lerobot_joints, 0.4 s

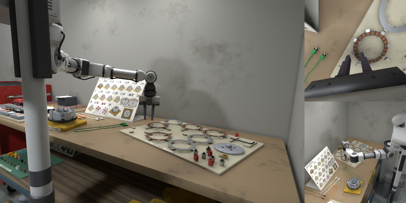R joints -32 86 95 95 94 86 94, 757 -141 57, 0 1 -100, 39 -92 -1, 28. Torso joints 679. Base. Camera -174 -592 299, 90 42 -14, 43 -90 4
{"j1.pos": -31.9, "j2.pos": 86.5, "j3.pos": 95.2, "j4.pos": 94.5, "j5.pos": 94.0, "j6.pos": 85.6, "j7.pos": 94.3, "grip.pos": 26, "t1.pos": 678.5, "forward.pos": 0.0, "left.pos": 0.0, "turn_left.pos": 0.0}

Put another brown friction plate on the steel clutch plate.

{"j1.pos": -32.1, "j2.pos": 86.0, "j3.pos": 95.8, "j4.pos": 94.5, "j5.pos": 94.6, "j6.pos": 85.0, "j7.pos": 94.3, "grip.pos": 26, "t1.pos": 678.4, "forward.pos": 0.1, "left.pos": 0.0, "turn_left.pos": 0.0}
